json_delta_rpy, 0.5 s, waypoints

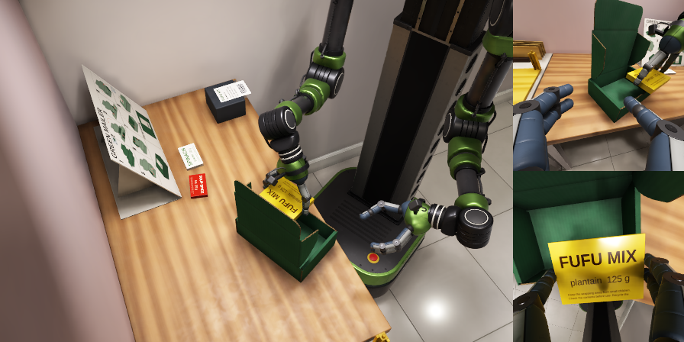R 518 -61 117, 13 -1 -99, -4 -100 1, 120, tips 0 -68 146, 12 68 147, -12 69 147. L 492 186 168, 73 -60 -32, -64 -77 1, 72, tips 0 45 145, 12 -44 147, -12 -44 147. Base. Camera 1113 364 1158, -46 -41 -79, -66 75 -1

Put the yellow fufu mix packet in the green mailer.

{"right": {"position": {"x": 55.7, "y": 40.1, "z": -71.8}, "rotation": {"roll": 0.4, "pitch": -0.2, "yaw": 1.5}, "grip": 0.83, "thumb": {"thumb_x": 0.0, "thumb_y": 8.8, "thumb_z": 2.0}, "index": {"index_x": 0.0, "index_y": -8.4, "index_z": 2.3}, "middle": {"middle_x": 0.0, "middle_y": -6.1, "middle_z": 1.9}}, "left": {"position": {"x": 0.4, "y": 0.4, "z": -0.3}, "rotation": {"roll": 0.0, "pitch": -0.1, "yaw": 0.0}, "grip": 0.58, "thumb": {"thumb_x": 0.0, "thumb_y": -0.3, "thumb_z": 0.0}, "index": {"index_x": 0.0, "index_y": 0.1, "index_z": 0.1}, "middle": {"middle_x": 0.0, "middle_y": 0.1, "middle_z": 0.0}}}
